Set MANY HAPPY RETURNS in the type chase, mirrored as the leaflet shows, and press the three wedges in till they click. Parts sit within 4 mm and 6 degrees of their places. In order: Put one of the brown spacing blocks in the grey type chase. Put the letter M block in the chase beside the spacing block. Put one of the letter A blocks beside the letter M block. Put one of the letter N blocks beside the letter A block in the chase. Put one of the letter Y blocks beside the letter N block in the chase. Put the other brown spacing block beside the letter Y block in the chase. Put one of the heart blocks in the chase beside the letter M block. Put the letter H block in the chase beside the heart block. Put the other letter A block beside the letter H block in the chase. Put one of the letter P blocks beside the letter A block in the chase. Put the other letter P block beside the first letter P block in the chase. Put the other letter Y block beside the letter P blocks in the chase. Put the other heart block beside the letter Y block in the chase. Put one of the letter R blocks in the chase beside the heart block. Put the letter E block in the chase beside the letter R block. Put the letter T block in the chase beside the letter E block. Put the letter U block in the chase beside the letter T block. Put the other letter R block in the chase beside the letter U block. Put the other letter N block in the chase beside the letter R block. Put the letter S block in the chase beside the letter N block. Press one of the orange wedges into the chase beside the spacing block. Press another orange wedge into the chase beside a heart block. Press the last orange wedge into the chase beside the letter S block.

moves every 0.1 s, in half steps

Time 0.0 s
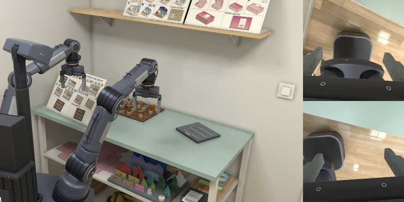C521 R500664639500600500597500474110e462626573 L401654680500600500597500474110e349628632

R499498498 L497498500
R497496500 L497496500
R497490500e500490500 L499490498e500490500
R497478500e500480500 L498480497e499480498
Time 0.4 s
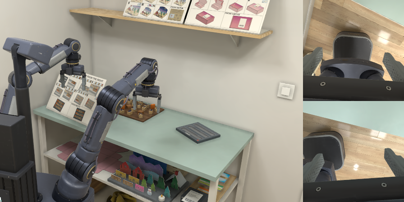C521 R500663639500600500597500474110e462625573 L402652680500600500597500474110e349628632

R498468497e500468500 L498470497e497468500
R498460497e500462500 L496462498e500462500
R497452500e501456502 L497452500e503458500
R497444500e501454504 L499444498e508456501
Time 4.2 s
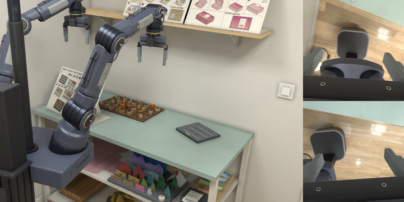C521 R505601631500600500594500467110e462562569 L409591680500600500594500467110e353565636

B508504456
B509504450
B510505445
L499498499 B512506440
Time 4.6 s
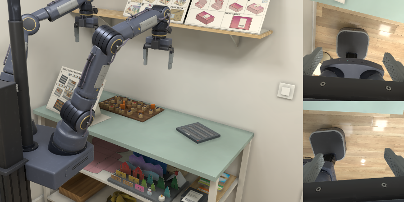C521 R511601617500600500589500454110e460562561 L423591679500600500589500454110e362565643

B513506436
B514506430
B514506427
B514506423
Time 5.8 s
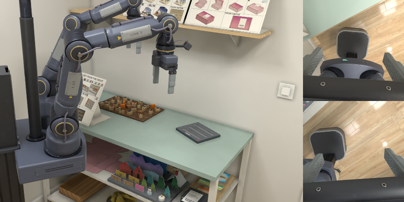C521 R513601543500600500540500408110e438562532 L484591646500600500540500408110e414565657

B518507409
B517507411
B517508412
B517508412
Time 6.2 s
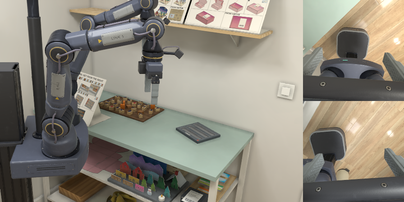C521 R500601516500600500515500401110e425562525 L499591624500600500515500401110e434565653

B516507416
B515506418
B515507419
B515507425
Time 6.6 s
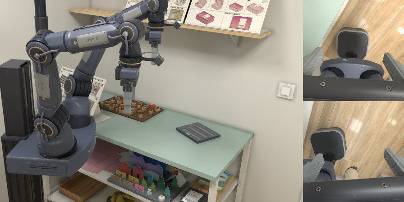C521 R483601496500600500492500400110e412562523 L507591601500600500492500400110e451565645

B514506428
B513506431
B512506436
B511505442
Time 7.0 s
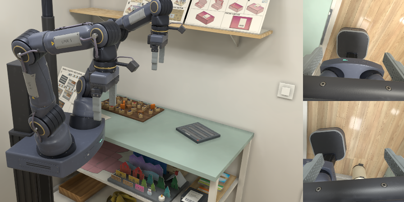C521 R466601483500600500472500404110e401562523 L510591581500600500472500404110e463565635

B510504446
B509504453
B508504458
L498498504 B507504463
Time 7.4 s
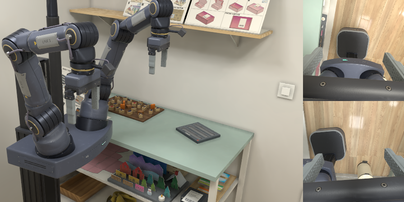C521 R452601476500600500459500409110e394562524 L509591567500600500459500409110e470565627

B506503469
B505502476
B503502483
B502501489
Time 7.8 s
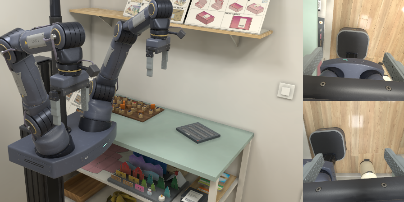C521 R445601473500600500452500412110e390562525 L508591559500600500453500412110e474565622

hold
hold
hold
hold
E501500
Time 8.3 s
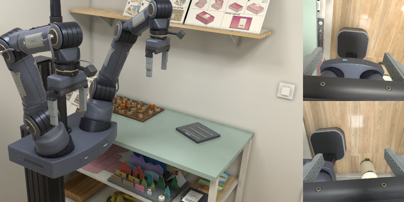C521 R444601473500600500452500412110e389562526 L508591559500600500452500412110e474565621

E513502
E536504
E566508
E597512
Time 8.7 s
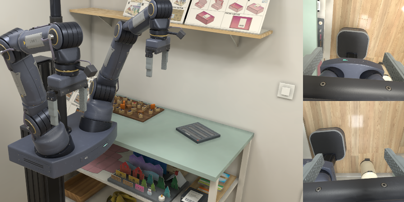C521 R444601473500600500452500412110e389562526 L508591559500600500452500412110e474565621

E626516
E648519
E664521
E671521
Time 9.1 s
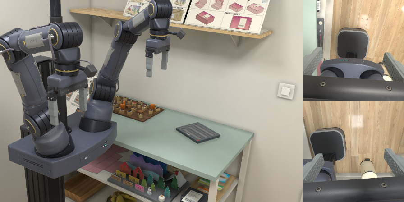C521 R444601473500600500452500412110e389562526 L508591559500600500452500412110e474565621

E670521
E663520
E648519
E623516
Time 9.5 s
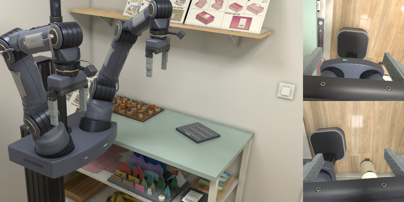C521 R444601473500600500452500412110e389562526 L508591559500600500452500412110e474565621

E593512
E559507
hold
hold
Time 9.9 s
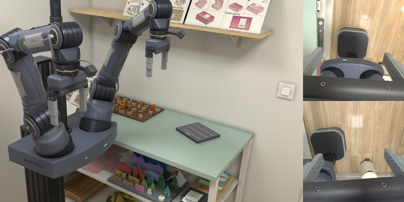C521 R444601473500600500452500412110e389562526 L508591559500600500452500412110e474565621

hold
hold
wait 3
B500506496
B501517490
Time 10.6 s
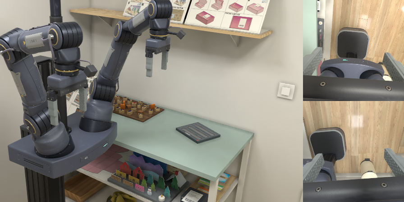C521 R444601473500600500451500413110e389562526 L508591558500600500452500413110e475565622

B502526485
B502524486
B501513492
hold
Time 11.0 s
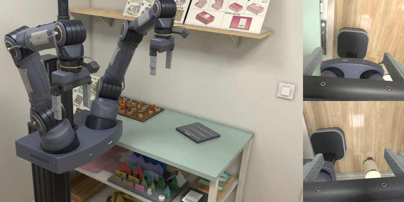C521 R445601480500600500449500414110e391562534 L512591564500600500449500414110e480565627

hold
hold
hold
L503500509500500500460
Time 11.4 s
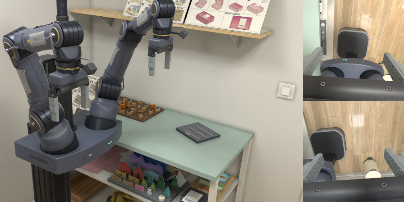C521 R443601479500600500448500414110e391562534 L511591562500600500448500414110e480565626

L503512517500500500460
L507528530500500500460
L515552561
L524574588497502500460
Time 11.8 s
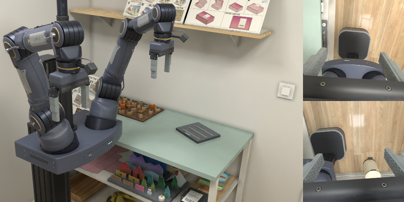C521 R444601479500600500448500414110e391562534 L512596568500600501448500414087e479563634

L525590609497502500460
L523590612500502500465
L517590612
L515588613
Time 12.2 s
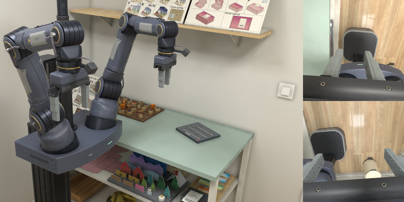C521 R444601479500600500448500414110e391562534 L517615590500600500447500415038e476560656

L513588619
L510586622500502500500
L505584623
L504580622500502500500
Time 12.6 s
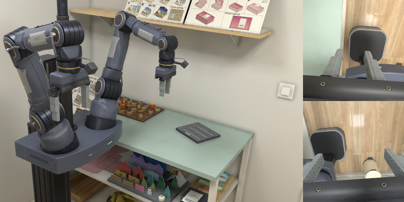C521 R444601479500600500448500414110e391562534 L520633614500600500446500416038e469561672

L501578624
L500576623
L495574624
L493574627500502500500
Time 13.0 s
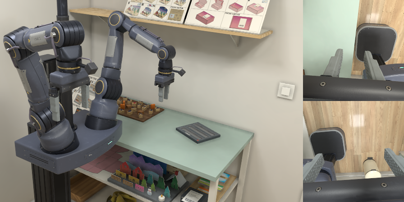C521 R444601479500600500448500414110e391562534 L520649639500600499446499416038e461562681

L490572630
L490572630501502499500
L486570629
L486566629
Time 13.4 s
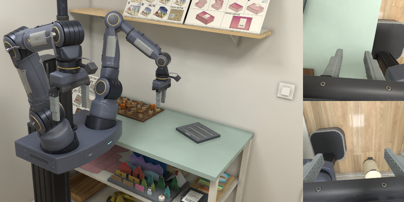C521 R444601479500600500448500414110e391562534 L518664665500600499445499417038e455563683

L481566633
L480564631500502500500
L478560627
L480556626503502500500
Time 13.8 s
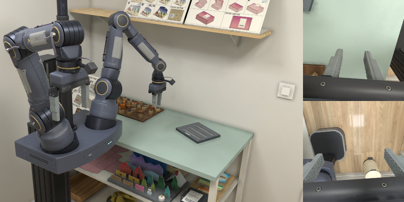C521 R444601479500600500448500414110e391562534 L514678691500600498444498417038e464561677

L479552621
L476550618
L474548617501502499500
L469550620
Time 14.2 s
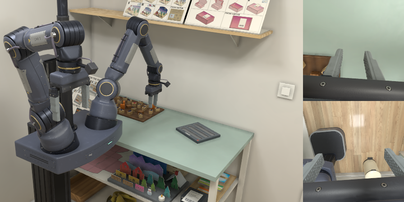C521 R444601479500600500448500414110e391562534 L509688715499600499444499417038e487568674

L466550625501502499500e571568565
L461550630501502499500e557574576
L457548631
L452546634501502499500
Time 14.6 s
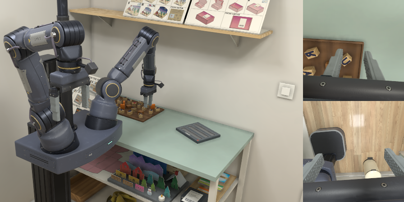C521 R444601479500600500448500414110e391562534 L502699741500600499443499418038e499583689

L455540620
L462530596500502500500
L471522570
L482510539
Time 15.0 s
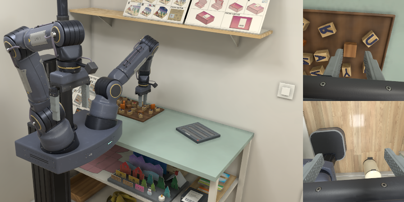C521 R444601479500600500448500414110e391562534 L494706762499600499442499419038e500596704

L490504518
hold
hold
hold
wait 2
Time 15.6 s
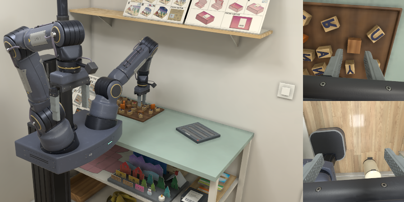C521 R444601479500600500448500414110e391562534 L493707764500600499442499419038e499597705

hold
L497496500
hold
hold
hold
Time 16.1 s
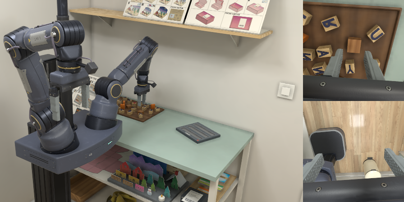C521 R444601479500600500448500414110e391562534 L493706764500600499442499419038e499597705

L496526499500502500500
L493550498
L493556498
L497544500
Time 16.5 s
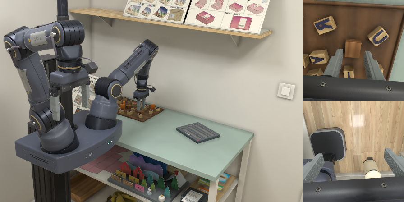C521 R444601479500600500448500414110e391562534 L492715764499600499441499419038e500602708

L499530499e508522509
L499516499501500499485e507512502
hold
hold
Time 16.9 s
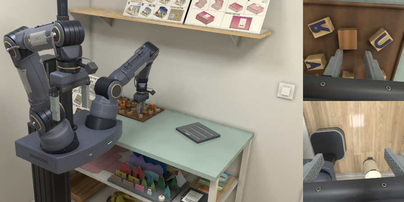C521 R444601479500600500448500414110e391562534 L492719764500600500441500419034e501605709

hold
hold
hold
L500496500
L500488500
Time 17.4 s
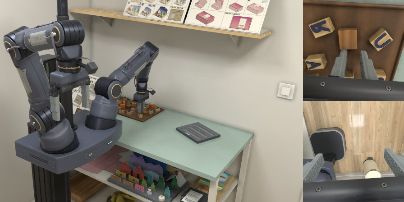C521 R444601479500600500448500414110e391562534 L492718764500600500441500419023e501605709

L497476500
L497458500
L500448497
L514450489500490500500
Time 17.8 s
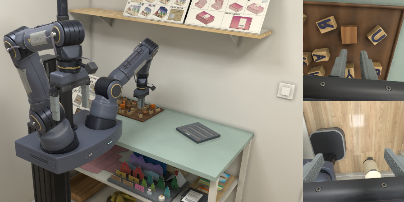C521 R444601479500600500448500414110e391562534 L493710764500600500442500419023e500600707

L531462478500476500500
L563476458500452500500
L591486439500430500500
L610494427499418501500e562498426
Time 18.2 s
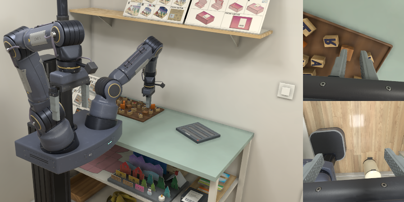C521 R444601479500600500448500414110e391562534 L507706754500600500475500403023e505595698

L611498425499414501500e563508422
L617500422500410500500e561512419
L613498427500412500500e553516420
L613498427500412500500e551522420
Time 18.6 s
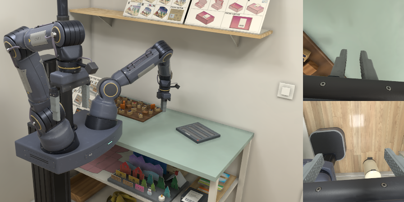C521 R444601479500600500448500414110e391562534 L531705739500600500537500407023e517597681

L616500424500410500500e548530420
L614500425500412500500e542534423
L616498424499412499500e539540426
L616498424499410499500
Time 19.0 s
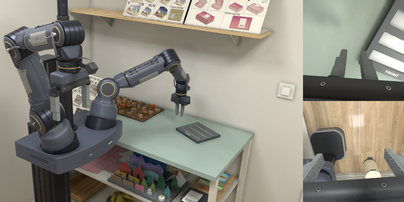C521 R444601479500600500448500414110e391563534 L555705723500600500584500445023e526604665

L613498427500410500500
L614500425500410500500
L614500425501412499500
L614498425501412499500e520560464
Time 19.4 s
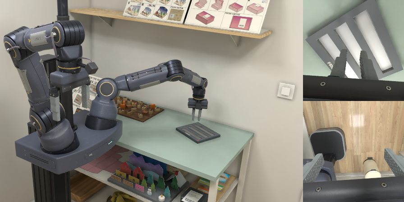C521 R444601479500600500448500414110e391562534 L578706708499600500600501504023e532614654

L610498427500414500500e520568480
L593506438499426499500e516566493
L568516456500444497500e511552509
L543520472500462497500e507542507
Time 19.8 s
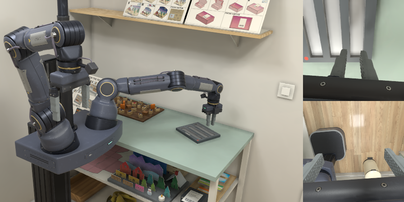C521 R444601479500600500448500414110e391562534 L596708696499600500587501550023e535627652

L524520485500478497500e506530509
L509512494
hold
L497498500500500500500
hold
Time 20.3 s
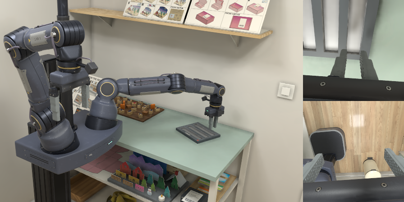C521 R444601479500600500448500414110e391562534 L598710695500600500584500555023e535631653

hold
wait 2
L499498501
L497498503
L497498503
